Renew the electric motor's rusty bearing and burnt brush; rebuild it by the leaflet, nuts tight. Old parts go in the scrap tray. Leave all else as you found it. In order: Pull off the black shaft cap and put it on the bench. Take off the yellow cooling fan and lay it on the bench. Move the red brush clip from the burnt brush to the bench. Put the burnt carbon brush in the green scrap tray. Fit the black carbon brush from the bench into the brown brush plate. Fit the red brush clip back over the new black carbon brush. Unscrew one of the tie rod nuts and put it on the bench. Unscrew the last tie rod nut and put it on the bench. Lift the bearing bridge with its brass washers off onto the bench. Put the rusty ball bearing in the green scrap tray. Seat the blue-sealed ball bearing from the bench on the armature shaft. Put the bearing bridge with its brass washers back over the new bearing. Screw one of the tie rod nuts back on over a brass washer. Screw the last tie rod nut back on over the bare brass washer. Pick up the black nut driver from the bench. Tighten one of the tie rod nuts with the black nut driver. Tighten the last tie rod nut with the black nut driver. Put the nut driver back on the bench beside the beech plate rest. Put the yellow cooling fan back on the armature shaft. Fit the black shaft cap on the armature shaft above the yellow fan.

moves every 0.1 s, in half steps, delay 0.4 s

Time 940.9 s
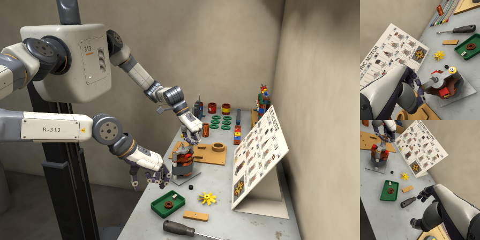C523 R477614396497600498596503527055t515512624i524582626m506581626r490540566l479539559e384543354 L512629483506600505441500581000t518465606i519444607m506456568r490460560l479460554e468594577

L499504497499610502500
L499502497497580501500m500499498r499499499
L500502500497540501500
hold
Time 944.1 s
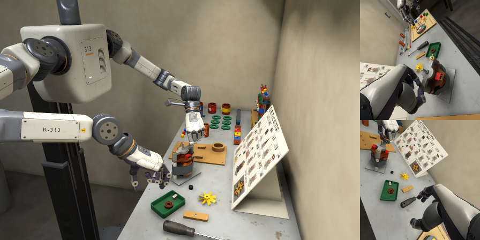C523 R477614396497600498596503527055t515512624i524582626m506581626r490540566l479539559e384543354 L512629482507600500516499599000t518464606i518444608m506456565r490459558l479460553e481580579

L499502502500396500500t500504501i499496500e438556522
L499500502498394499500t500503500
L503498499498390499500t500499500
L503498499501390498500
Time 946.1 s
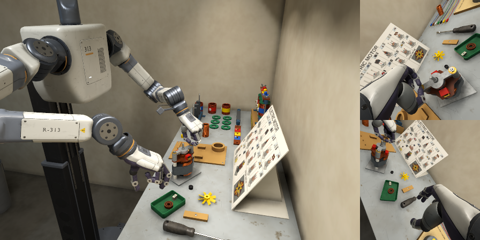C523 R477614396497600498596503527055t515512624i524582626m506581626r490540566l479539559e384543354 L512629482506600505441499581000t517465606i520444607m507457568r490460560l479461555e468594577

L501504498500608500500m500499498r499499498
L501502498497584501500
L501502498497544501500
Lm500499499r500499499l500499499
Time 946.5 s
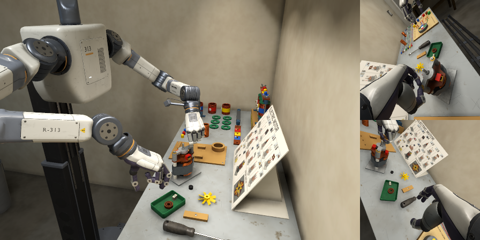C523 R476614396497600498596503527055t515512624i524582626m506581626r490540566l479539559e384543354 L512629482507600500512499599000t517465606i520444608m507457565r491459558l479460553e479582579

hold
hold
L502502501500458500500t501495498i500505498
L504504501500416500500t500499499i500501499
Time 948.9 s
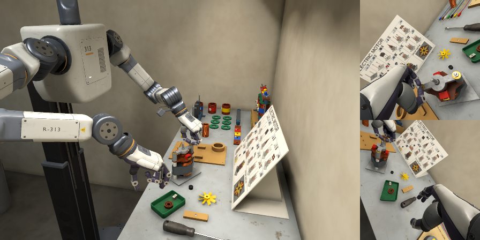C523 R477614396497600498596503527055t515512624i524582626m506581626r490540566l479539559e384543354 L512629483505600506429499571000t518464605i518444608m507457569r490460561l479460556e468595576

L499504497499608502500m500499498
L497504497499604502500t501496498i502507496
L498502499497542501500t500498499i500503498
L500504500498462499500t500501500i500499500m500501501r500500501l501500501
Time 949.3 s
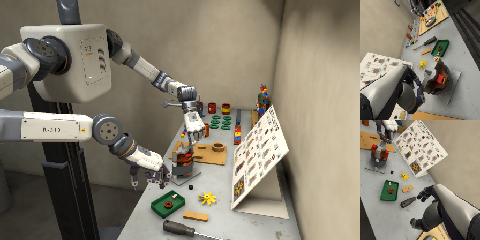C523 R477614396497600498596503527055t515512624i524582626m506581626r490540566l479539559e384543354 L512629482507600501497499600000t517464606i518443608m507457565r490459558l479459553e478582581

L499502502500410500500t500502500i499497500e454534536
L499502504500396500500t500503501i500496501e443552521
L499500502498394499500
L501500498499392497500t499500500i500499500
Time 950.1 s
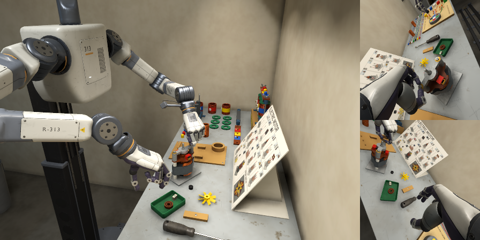C523 R477614396498600498596503527055t515512624i524582626m506581626r490540566l479539559e384543354 L512630483506600503454500589004t517467606i518440608m507457565r491459558l479459553e471590580

L498500499502390501500t500501500i500501500
L498500499502392501500t501499498i500502498m500499500r500499500
L497502497503452499500t501495496i501505496m500500497r500500497l500499498
L500502496503534499500t501497498i501503498l501500497
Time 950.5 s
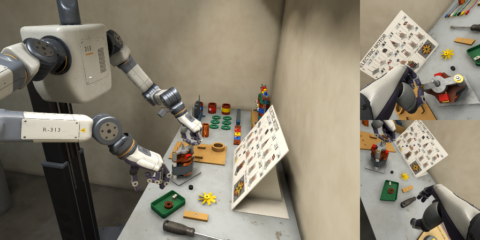C523 R476614396497600498596503527055t515512624i524582626m506581626r490540566l479539559e384543354 L512630483502600506405500532000t517465607i519443609m506457573r490460565l479461559e462602565

L502502501502592501500t501496498i501504498m500500497r500500497l501500497e527472592
L502502501502608501500i501505498m500500497r500500497l501500498
L500502500502610501500t501495498m500500497r500500497l500500498
L499504497501612503500t500494498i501506498m500500497r500500497l500499498
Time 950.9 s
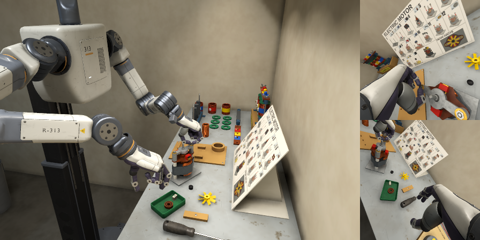C523 R477614395497600498596503527055t515512624i524582626m506581626r490540566l479539559e384543354 L512629483500600507400501499000t517465606i519444607m506457572r490460564l479461557e459606555

L499504497499612502500i501506497m500500497r500499497l500499498
L499504497499612502500t500493497m500500497l501499498
L498504499499608502500m500500497r500499498l500499498
L498504499499606502500
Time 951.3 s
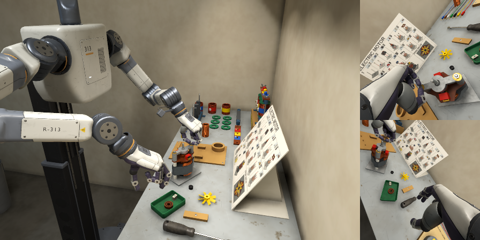C523 R477614396497600498596503527055t515512624i524582626m506581626r490540566l479539559e384543354 L512629483505600506427499568000t518465606i519444607m506457568r490460560l479461555e466597574

L498504499497608501500t501494497i501507497m500499498r500499498l500499498
L499504497497610501500
L499502497497584501500
L498502499499544502500m500499499r499499499
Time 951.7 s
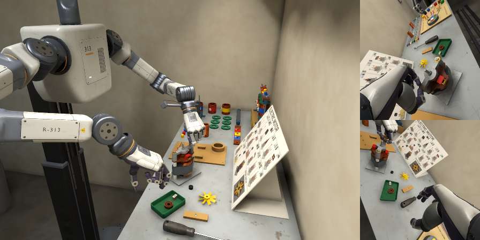C523 R477614396497600498596503527055t515512624i524582626m506581626r490540566l479539559e384543354 L512629482507600502493499600000t517464606i519443607m506457565r490459558l478459552e477584580

hold
hold
L501504503500458500500t501495498i501505498r500499500
L501504503500416500500t500499499i500501499r501500500
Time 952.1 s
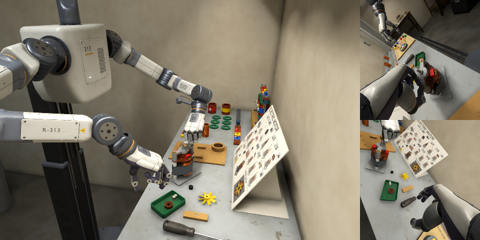C523 R477614396497600498596503527055t515512624i524582626m506581626r490540566l479539559e384543354 L512629482506600497547500588000t518465606i519444607m506456563r490458556l478458551e484580574

L501504503500396500500t500501500i500499500e450536541
L501504503500396500500t500504500i499497500r500501500e440556518
L501502503500392500500
L502500501498390499500t500502500
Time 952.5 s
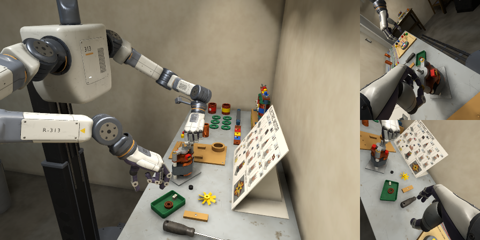C523 R477614396497600498596503527055t515512624i524582626m506581626r490540566l479539559e384543354 L512629482507600499522499598000t517465606i519444607m506455563r490457556l478458551e481581578

L500498500499390497500t500499500i500499500
L500500500501392498500t500496501m500502512r500501510l501503509
L500500500501390498500t500496501
L500500500500388500500t500496500
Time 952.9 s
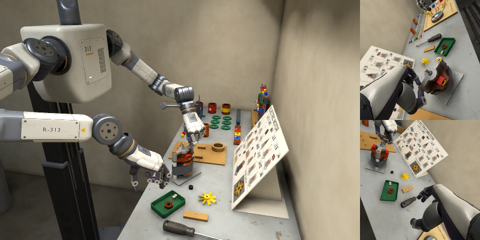C523 R477614396497600498596503527055t515512624i524582626m506581626r490540566l479539559e384543354 L512630483505600504450499586005t517468606i518441607m506455563r490458556l478458551e469592579

L498500499502390501500t500501499
L496500499502400501500t501499498i500502499m500499499r500500499l500499500
L499500497503468499500t501496497i500505498m500500497r500500497l500500498
L501500496503548499500t501497499i500503499m500500497l500500497
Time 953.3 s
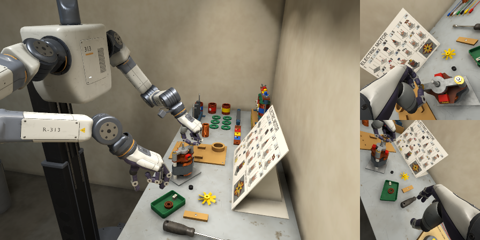C523 R477614396497600498596503527055t515512624i524582626m506581626r490540566l479539559e384543354 L512630484502600506404500527001t517465607i518440607m506457574r490460566l479462559e460604563

L504500500502596501500i500503499m500500497r500500497e531470598
L504502501500610500500t501496499m500500497r500500497l501500497
L502502501500612500500t500495498i500503499m500500497r500500497
L501502496499612502500i501504499m500500497r500500497l501499498
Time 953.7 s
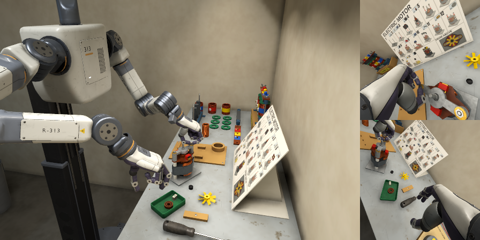C523 R476614395498600498596503527055t515512624i524582626m506581626r490540566l479539559e384543354 L511630483500600507400500502000t517465605i519442607m506457572r490459564l479461558e457607555

L500502494499610502500m500500497l500499498
L500502496499612502500t500495499i501505498m500500497r500499498
L499502497499610502500t501494498i501506497r500499498l500499498
L499502497499612502500m500499498
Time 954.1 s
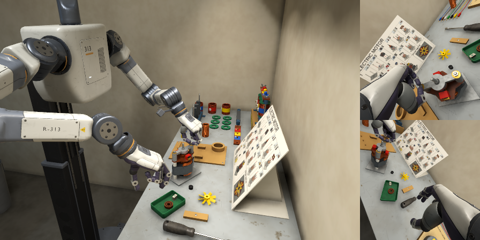C523 R477614396497600498596503527055t515512624i524582626m506581626r490540566l479539559e384543354 L512630483505600506429500571000t518464605i519442607m506457568r490460560l479461555e465597574

L499502497499612502500
L497502497497602501500t501495498i501505497r500499499l500499499
L499502497497532501500t500498499i500502499l500500499
L500502500499454502500t500501500i500499500m500501501r500500501l500500501
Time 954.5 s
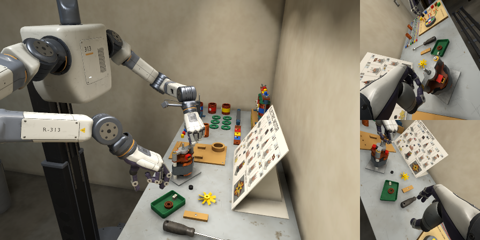C523 R477614396497600498596503527055t515512624i524582626m506581626r490540566l479539559e384543354 L512630482507600501498499600000t517463605i519443607m506457565r490459558l479460553e477584580

L499502502500406500500t500502500i500497500r500501501l500501501e460524538
L499502502500394500500
L500500500498392499500
L501498498498392499500
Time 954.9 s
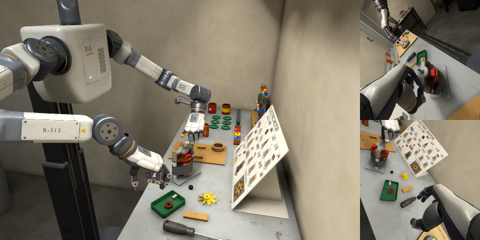C523 R477614396497600498596503527055t515512624i524582626m506581626r490540566l479539559e384543354 L512630482507600499524499597000t517464605i519443607m506456564r490458557l479459552e480582578

L501500498501390498500
L500498500501390498500t500498501i500503501m500500509r500501508l501501507
L500498500501388498500t500496501i500504501
L499498502501390498500t500501501i500504501
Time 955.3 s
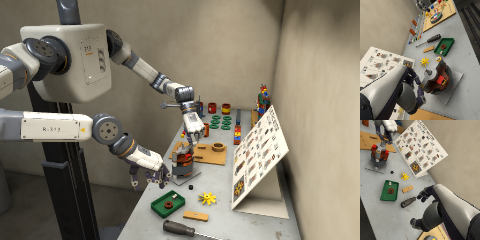C523 R477614396497600498596503527055t515512624i524582626m506581626r490540566l479539559e384543354 L512630483505600503452499588002t518466605i519440607m506457565r491459558l478460553e471590580

L499500502503390499500t500501500i499500500
L498502499502394501500t501498498i500502498m500499500r499500499l500500499
L499502497502458501500t501496498i501503498m500500497r500500497l500500498
L499500497503540499500t501495498r500500497l500500497
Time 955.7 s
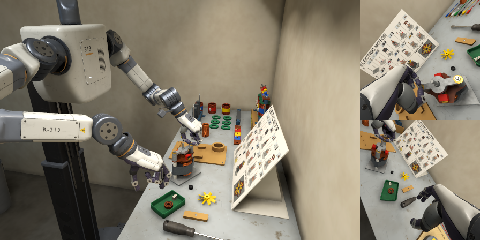C523 R476614396497600498596503527055t515512624i524582626m506581626r490540566l479539559e384543354 L512630483502600506405500530000t517465607i519443608m506457574r491460566l479461559e462602565

L501500503503594499500i500504498m500500497r500500497e528470596
L501502503500610500500i500504498m500500497r500500497l500500497
L502502501499612502500t500495498i501505498m500500497r500500497
L501502498499610502500t500494498i501505498m500500497r500500497l501499498
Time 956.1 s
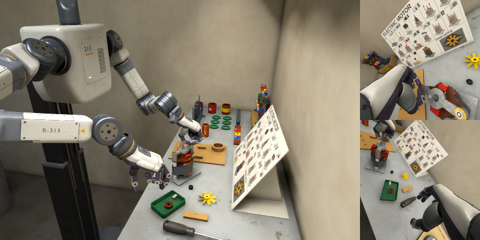C523 R477614395497600498596503527055t515512624i524582626m506581626r490540566l479539559e384543354 L511630483500600507400500501000t518465606i519443607m506457572r490460564l479461558e459606556

L501502498499610502500t500494497i501506497m500500497l501499498
L499502497499612502500t500493497m500500497r500499498
L499502497497610501500m500500497r500499498l500499498
L499502497497606501500
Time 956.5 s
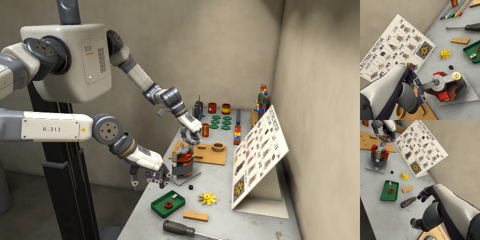C523 R477614396497600498596503527055t515512624i524582626m506581626r490540566l479539559e384543354 L512630483505600506428499570000t518464606i519443607m506457568r490460560l479461555e467596575

L499502497499606502500
L499502497500608500500m500499498r499499498l500499499
L499502497497580501500
L499500497497538501500
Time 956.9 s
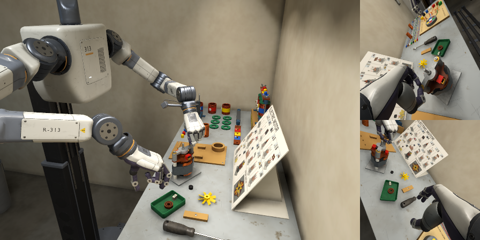C523 R477614396497600498596503527055t515512624i524582626m506581626r490540566l479539559e384543354 L512630482507600501496499600000t517464606i519443607m506456564r491459558l479459552e477583581

hold
L501502498500502500500m500499500r500498499l500500499
hold
hold
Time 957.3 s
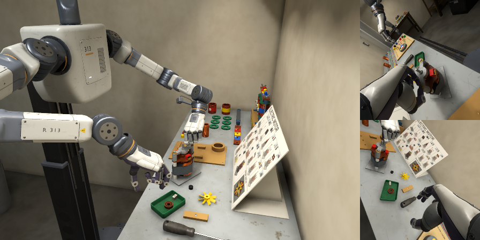C523 R477614396497600498596503527055t515512624i524582626m506581626r490540566l479539559e384543354 L512630482506600497547500588000t517464606i519443607m506456563r490458556l478458551e484579574

L500502500500458500500t501496498i501504498
L502502501500416500500t500499500i500501500r500501500
L499502502500394500500t500502500i500498500e449536543
L499502502500392500500t500503500i500497500e440556518
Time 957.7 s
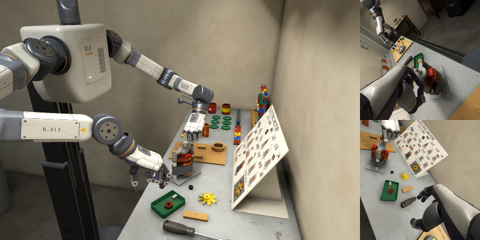C523 R476614396497600498596503527055t515512624i524582626m506581626r490540566l479539559e384543354 L512630482506600497548500588000t517464606i519443607m506455563r490457556l478458551e484579574

L499502502500392500500i500497500
L502498501498390499500t500501500
L502498501499388497500m500501503r500501502l500501503
L502498501501390498500t500496501i500504501m500502512r500502510l501503509
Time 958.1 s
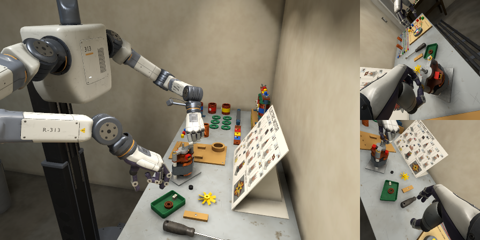C523 R476614396497600498596503527055t515512624i524582626m506581626r490540566l479539559e384543354 L512630482506600502486499599003t517466606i519442607m506455563r490458556l478458551e475586580

L502498501501388498500t500495500r500502510
L499498502501388498500t500496500i500505500
L499500502501388498500t500501500i500501500
L497502501503398499500t501499498i501503498m500500499
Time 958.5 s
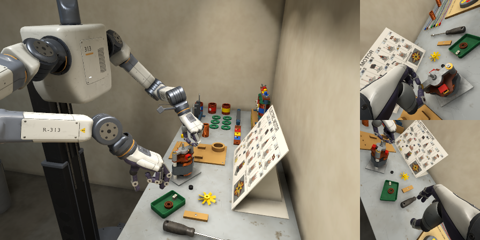C523 R477614396497600498596503527055t515512624i524582626m506581626r490540566l479539559e384543354 L512630483504600506422499562003t517466606i519441608m507456567r490459559l478460554e465598573

L498502499503466499500t501497497i501504497m500500497r500499498l500499498
L501502498502546501500t501496498r500500497l501500497
L502502501500596500500m500500497e527472598
L501500503498606499500t501495499i501505498m500500497r500500497l500500497
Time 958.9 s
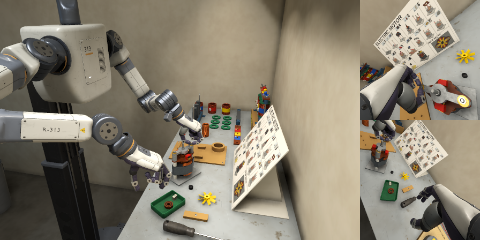C523 R476614396497600498596503527055t515512624i524582626m506581626r490540566l479539559e384543354 L511630483499600506400500493000t517465607i519443608m507457574r490460566l479461559e458607553

L502500501500610500500t501495498m500500497r500500497l500500498
L501502498500610500500t500495498i501507497m500500497l500499498
L501502496499610502500t500495498m500500497r500500497l501499498
L499502497497610501500t500494498i501508496m500500497l501499498
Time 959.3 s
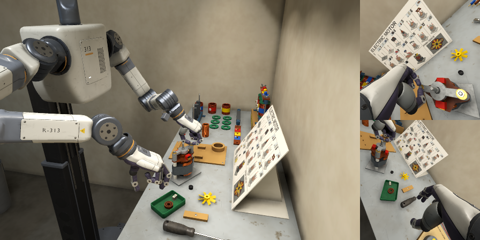C523 R476614396497600498596503527055t515512624i524582626m506581626r490540566l479539559e384543354 L512630483503600507408500540000t518465606i519443608m507457570r490460563l479461556e462603566

L499502497497610501500
L499502497499610502500m500499497r500499498l500499498
L498502499499610502500
L499502497499606502500
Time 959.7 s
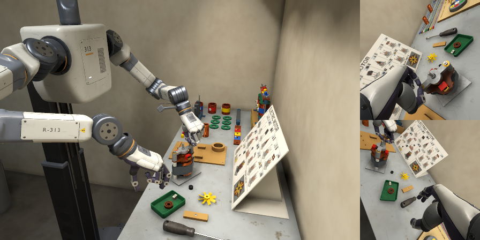C523 R477614396497600498596503527055t515512624i524582626m506581626r490540566l479539559e384543354 L512630482507600504462499592000t518464606i518444608m507457566r490460559l479460554e471590579

L498502499497572501500m500499499r499499499l500499499
L500502500497532501500
L500502500
Lr500499499
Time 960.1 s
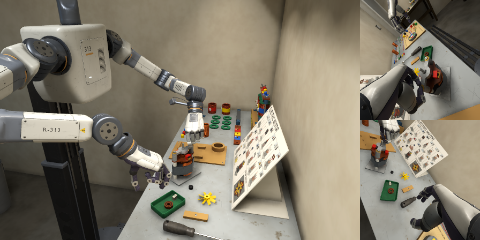C523 R477614396497600498596503527055t515512624i524582626m506581626r490540566l479539559e384543354 L512630482507600498535499594000t518464606i518443608m507456564r490459557l479459552e482581576

hold
Lt500497499i501504498
Lt500499500i500501500r500501500
Lt500502500i500498500
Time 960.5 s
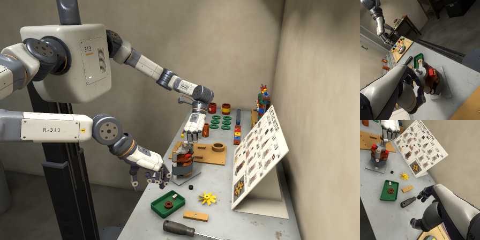C523 R477614396497600498596503527055t515512624i524582626m506581626r490540566l479539559e384543354 L512630482506600496548500588000t518464606i518444608m507455563r490458556l478458551e483580573

Lt500505501i499496500
Li499495500
Lt500502500
Li500496500m500501502r500500502l500501501
Li500498499m500501505r500501504
L500494500m500502507r500501503l501502505
L500484500t500501500m500501507r500501506l500501503
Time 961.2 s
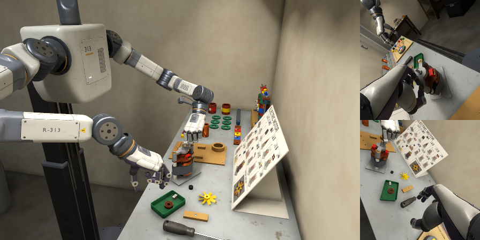C523 R477614396497600498596503527055t515512624i524582626m506581626r490540566l479539559e384543354 L512630482506600496548500588006t518469607i518440609m507455563r490459556l478458551e483581573

L500470500m500500506l501502504
L500458500r500500504l501502503
L500452500r500500502l501501503
L500452500r500500502
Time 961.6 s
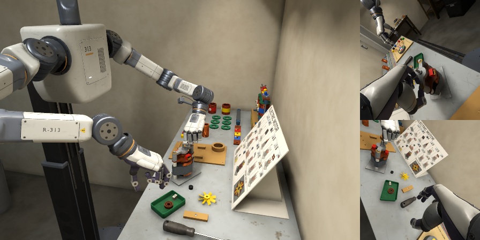C523 R477614396497600498596503527055t515512624i524582626m506581626r490540566l479539559e384543354 L512629482506600496548500588006t518468606i518437608m507457569r490460560l479460554e484580573

L500458500m500500501
L500468500l500500501
L500480500
L500490500l500499501
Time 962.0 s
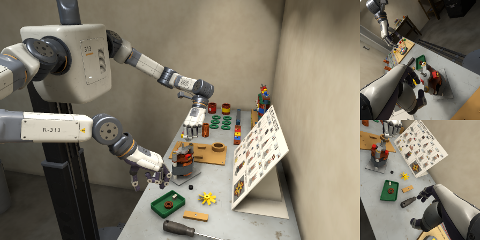C523 R477614396497600498596503527055t515512624i524582626m506581626r490540566l479539559e384543354 L512621482506600496548500588007t518469606i518437608m507456573r490460565l479462558e485577574

hold
hold
hold
Lt502499501i500498501
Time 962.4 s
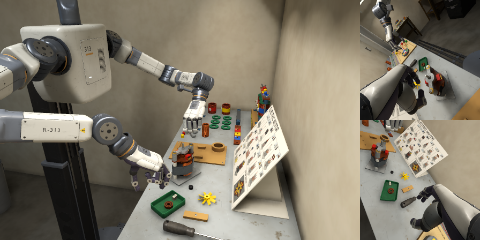C523 R477614396497600498596503527055t515512624i524582626m506581626r490540566l479539559e384543354 L512615482506600496548500588007t518469606i518437608m507456574r490460566l479462559e486576575

Lt522488503i498483509m499499513r500499503l500500501
Lt541471496i500451508m497477542r499494530l500501513
Lt544455483i503431493m497427547r494455554l493483538
Lt525447471i507443483m499397516r488408535l483441539
Lt501453469i509469481m501418489r489406503l480422515
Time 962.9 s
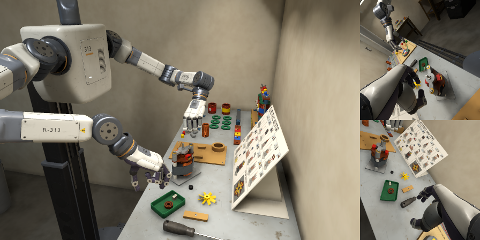C523 R477614396497600498596503527055t515512624i524582626m506581626r490540566l479539559e384543354 L512615482506600496548500588007t523467608i517433611m506457577r490460566l479461560e486575575

Li507488489r499441481l486439492
Li503499500m500490491l497475487
Lt496503503i495521518m499513509r502499500l500492493
Lt494520512i491553530m499560518r504541518l502513508
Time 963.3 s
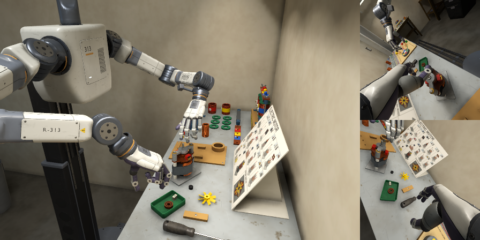C523 R477614396497600498596503527055t515512624i524582626m506581626r490540566l479539559e384543354 L512615482506600496548500588034t568410583i523362602m504360614r479379615l463409604e486576575

Lt485535514i492579523m501596492r508586503l510554510
Lt473545505i496569509m502584458r509590466l516576484
Lt472539495i500541499m501544454r506555449l515560463
Lt480525494m500511475r502517461l510524463
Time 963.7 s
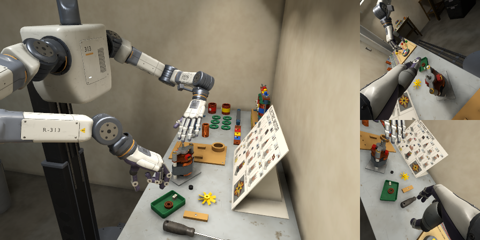C523 R477614396497600498596503527055t515512624i524582626m506581626r490540566l479539559e384543354 L512615482506600496548500588012t557403580i520380617m504372620r481370610l460385592e486576575

Lt488512496i500502499m501501495
Li500504499m501500495r500500494l501501494
R500496500 L500496500t497502498i500504499l500500495
R502486501 L499486502500498500500
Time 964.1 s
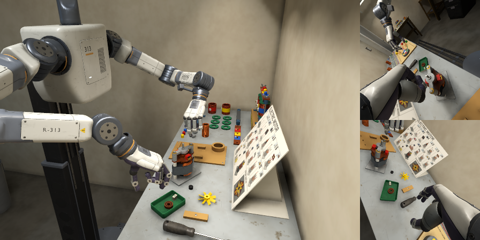C523 R477614396497600498596503527055t515512624i524582626m506581626r490540566l479539559e384543354 L512615482506600496548500588000t527452583i517446626m505456579r490459572l477462568e486576575

R508492501500492500500 L499486508497492501500l500499498
R521518501498480499500 L496498516494480504500
R531544503496466499500 L493516525489466507500
R536556505496454499500 L491524529482452508500
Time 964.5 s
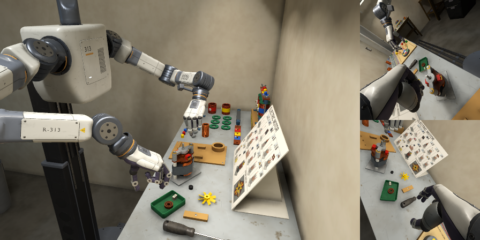C523 R477613396497600498596503527055t515512624i524582626m506581626r490540566l479539559e384542354 L512614482506600496547500588000t521456581i517451625m506456575r490459566l478462560e487575575

R536560505496444499500 L491526531477444509500
R536562505495438496500 L489528530476440506500
R535560503496436494500 L489534528475438503500
R533560502496438494500 L489540524472436500500
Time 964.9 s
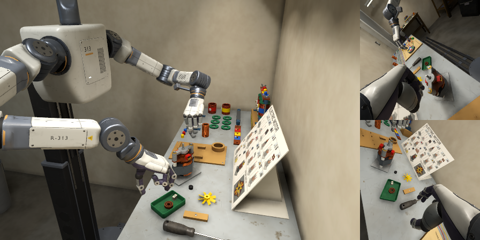C523 R482619396499600496588503547055t515512624i524582626m506581626r490540566l479539559e390549355 L510615486504599490527509596000t521456580i517452625m506456574r490459566l478461560e480578584

R532560501496444494500 L488546519474434496500
R527558502498452495500 L489548513474436495500
R523556500498460495500 L490550509474438490500e353594481
R517554500497468497500 L491554507475436486500
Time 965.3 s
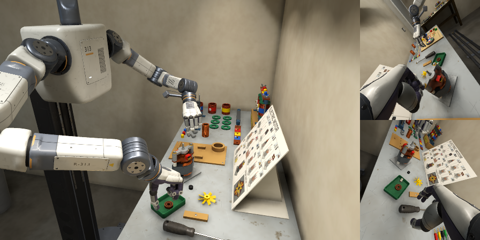C523 R490632397503600494560503580055t515512624i524582626m506581626r490540566l479539559e401559358 L509622491508596475484526595000t521456580i517452625m506456574r490459566l478461560e464582598

R511548500499478497500 L491562507478434485500
R503538499 L493564506480438484500
R499524497 L494566504485444484500
R501512498 L495568502489448485500
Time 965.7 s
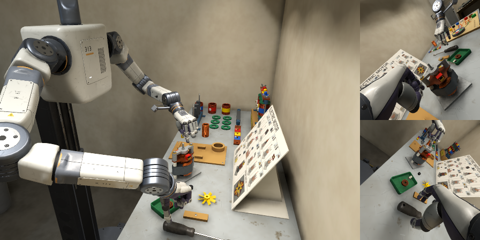C523 R495643398508599494535503594055t515512624i524582626m506581626r490540566l479539559e410568363 L507631493527590465448544573000t521456580i517452625m506456574r490459566l478461560e436599596

L495568496493458489500
L495564490497474492500
L496554483500486496500
L497540484
